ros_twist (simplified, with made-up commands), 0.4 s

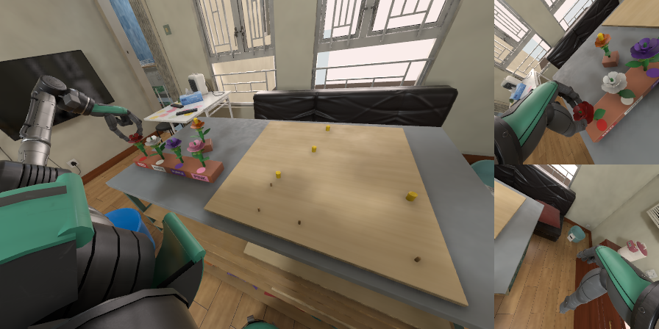R 482 -323 1134, 0 0 -100, 100 0 0, 96, tips 15 -12 123, 21 106 124, 4 106 125, -13 107 122, -28 104 102. L 231 793 985, 3 1 -100, -99 -10 -3, 32, tips 16 -22 125, 24 -70 126, 6 -69 126, -10 -41 62, -21 -40 56. Base. Head 45 30. Camera 165 64 1216, 49 61 -62, 69 -71 -16

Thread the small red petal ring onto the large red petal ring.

right_twist: {linear: {x: 0.000, y: 0.000, z: 0.000}, angular: {x: 0.00, y: 0.00, z: 0.00}}
right_gripper: {position: 0.096}
right_thumb: {thumb_x: 0.000, thumb_y: 0.000, thumb_z: 0.000}
right_index: {index_x: 0.000, index_y: 0.000, index_z: 0.000}
right_middle: {middle_x: 0.000, middle_y: 0.000, middle_z: 0.000}
right_ring: {ring_x: 0.000, ring_y: 0.000, ring_z: 0.000}
right_little: {little_x: 0.000, little_y: 0.000, little_z: 0.000}
left_twist: {linear: {x: 0.000, y: 0.000, z: -0.004}, angular: {x: 0.00, y: 0.00, z: 0.00}}
left_gripper: {position: 0.017}
left_thumb: {thumb_x: 0.000, thumb_y: 0.000, thumb_z: 0.000}
left_index: {index_x: 0.000, index_y: 0.000, index_z: 0.000}
left_middle: {middle_x: 0.000, middle_y: 0.000, middle_z: 0.000}
left_ring: {ring_x: 0.000, ring_y: 0.000, ring_z: 0.000}
left_little: {little_x: 0.000, little_y: 0.000, little_z: 0.000}
cmd_vel: {linear: {x: 0.000, y: 0.000}, angular: {z: 0.000}}
head: {pan: 0.00, tilt: 0.00}
